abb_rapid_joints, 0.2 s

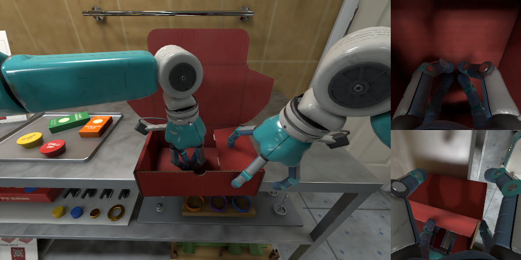R joints 23 22 -37 120 25 -98 -82, 395 -118 817, 33 20 -92, -71 70 -10, 103, tips 0 -57 123, 57 0 123, 0 60 123, -58 0 123. L joints 57 15 -64 80 55 -84 -64, 442 12 776, 6 -8 -100, 70 72 -2, 14, tips 0 13 123, 12 0 123, 0 -14 124, -13 0 123. Torso joints 445. Base. Head 0 34. Camera 162 0 1056, 83 0 -56, 0 -100 0
T_ROB_R: MoveAbsJ [22.7,22.0,-36.6,119.7,25.5,-97.8,-82.5], vmax, fine, tool0;
T_ROB_R: g_MoveTo 103.3;
T_ROB_R: Set_thumb [0.0,-56.7,123.4];
T_ROB_R: Set_index [56.7,0.0,122.9];
T_ROB_R: Set_middle [0.0,60.0,122.7];
T_ROB_R: Set_ring [-57.9,0.0,123.1];
T_ROB_L: MoveAbsJ [57.5,15.2,-64.4,80.0,55.1,-84.4,-64.4], vmax, fine, tool0;
T_ROB_L: g_MoveTo 13.7;
T_ROB_L: Set_thumb [0.0,13.0,123.2];
T_ROB_L: Set_index [12.3,0.0,122.8];
T_ROB_L: Set_middle [0.0,-14.1,123.7];
T_ROB_L: Set_ring [-13.1,0.0,123.5];
Set_torso [445.1];
Set_base [0.0,0.0,0.0];
Set_head [0.0,34.4];

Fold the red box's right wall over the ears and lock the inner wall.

T_ROB_R: MoveAbsJ [29.1,18.5,-38.2,111.1,28.3,-107.3,-81.2], vmax, fine, tool0;
T_ROB_R: g_MoveTo 88.1;
T_ROB_R: Set_thumb [0.0,-56.8,123.4];
T_ROB_R: Set_index [56.7,0.0,123.3];
T_ROB_R: Set_middle [0.0,53.9,124.2];
T_ROB_R: Set_ring [-56.2,0.0,123.9];
T_ROB_L: MoveAbsJ [56.3,14.8,-65.3,78.3,54.7,-83.0,-65.1], vmax, fine, tool0;
T_ROB_L: g_MoveTo 20.3;
T_ROB_L: Set_thumb [0.0,17.9,125.3];
T_ROB_L: Set_index [44.3,0.0,129.8];
T_ROB_L: Set_middle [0.0,-16.1,124.7];
T_ROB_L: Set_ring [-13.0,0.0,123.5];
Set_torso [444.2];
